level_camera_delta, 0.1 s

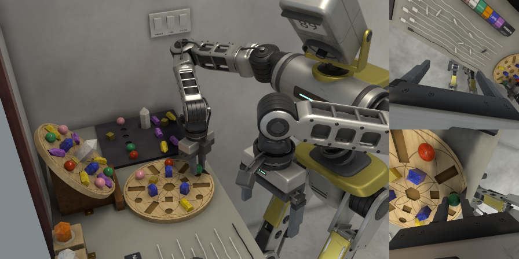R -19 883 1095, 0 100 1, 68 -1 74, 27. L 118 598 608, 0 100 0, -60 0 80, 110. Base. Camera 1728, -2 56 83, 100 3 0

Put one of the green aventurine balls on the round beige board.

R500502500500500500473
